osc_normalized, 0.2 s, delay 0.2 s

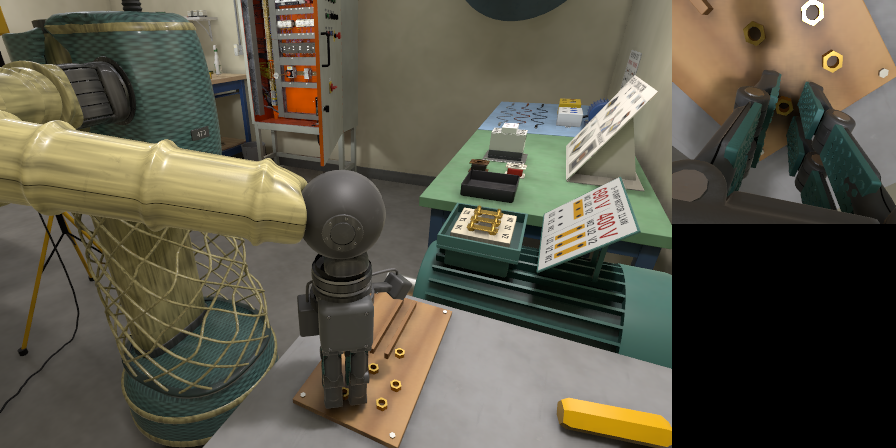R 824 -434 30, 0 -1 -100, 56 -83 0, 18. Base. Camera 978 -737 420, -42 79 -44, 89 45 -3

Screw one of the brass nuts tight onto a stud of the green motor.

[-0.005, 0.000, -0.004, 0.000, 0.000, 0.000, 0.67, 0.000, 0.000, 0.000]
